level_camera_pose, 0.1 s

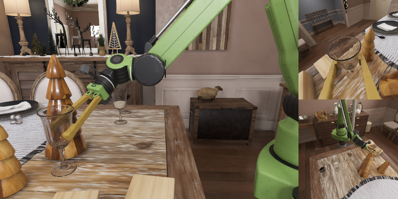R -233 212 463, -53 54 -65, -78 -1 62, 66. Camera 377, 0 27 96, 100 1 0
R442553366447554435422499562066

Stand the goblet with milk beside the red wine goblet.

R448553372447554435422500563056
